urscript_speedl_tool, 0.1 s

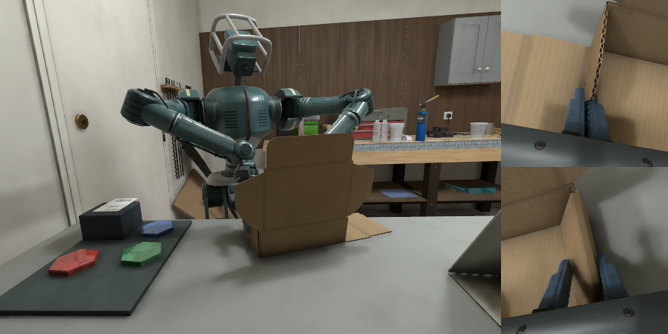R 2 286 602, 14 88 -45, -97 4 -23, 33. L 211 312 654, 11 88 -46, -97 0 -24, 3. Base. Camera 331, -1 20 98, 100 4 0

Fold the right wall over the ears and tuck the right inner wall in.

speedl(in_tool([-0.008, 0.035, 0.006, 0.03, -0.01, 0.10]), a=5) # right
rq_move(201) # right
speedl(in_tool([0.000, 0.000, 0.000, 0.00, 0.00, 0.00]), a=5) # left
rq_move(255) # left
set_base([0.000, 0.000, 0.00])
